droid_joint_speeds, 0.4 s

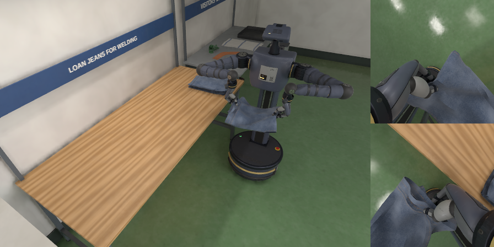R joints 81 47 -72 123 92 -100 165, 421 -124 204, 0 64 -77, 0 -77 -64, 5, tips 24 31 125, 21 53 126, 2 48 127, -13 48 121, -27 49 110. L joints 96 56 -90 123 -83 90 -23, 421 163 204, 0 -64 -77, 0 -77 64, 3, tips 14 -32 125, 21 -51 126, 1 -50 127, -13 -48 122, -28 -49 109. Torso joints 682. Base. Camera 1777 331 1184, -65 -43 -63, -52 85 -4

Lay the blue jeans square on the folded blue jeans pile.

[0.00, 0.00, 0.00, 0.00, 0.00, 0.00, 0.00, 1.00, 0.000, 0.000, 0.000, 0.000, 0.000, 0.000, 0.000, 0.000, 0.000, 0.000, 0.000, 0.000, 0.000, 0.000, 0.000, 0.00, 0.00, 0.00, 0.00, 0.00, 0.00, 0.00, 1.00, 0.000, 0.000, 0.000, 0.000, 0.000, 0.000, 0.000, 0.000, 0.000, 0.000, 0.000, 0.000, 0.000, 0.000, 0.000, 0.000, -0.215, -0.001, 0.014]
